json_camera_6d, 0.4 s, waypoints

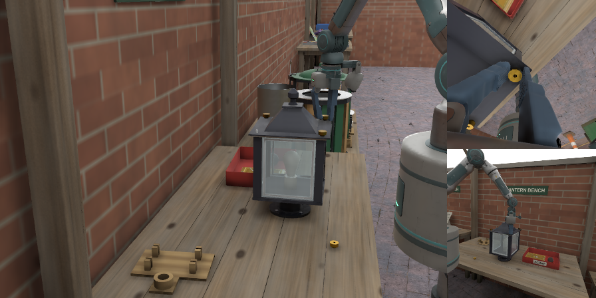R 352 -109 1662, 1 95 30, 98 -6 17, 23. Base. Camera 684, -1 -96 -29
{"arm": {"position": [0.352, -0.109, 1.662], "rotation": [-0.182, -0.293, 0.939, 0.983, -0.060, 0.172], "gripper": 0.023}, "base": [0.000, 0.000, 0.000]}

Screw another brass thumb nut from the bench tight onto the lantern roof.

{"arm": {"position": [0.349, -0.107, 1.652], "rotation": [0.564, -0.245, 0.789, 0.826, 0.166, -0.538], "gripper": 0.019}, "base": [0.000, 0.000, 0.000]}
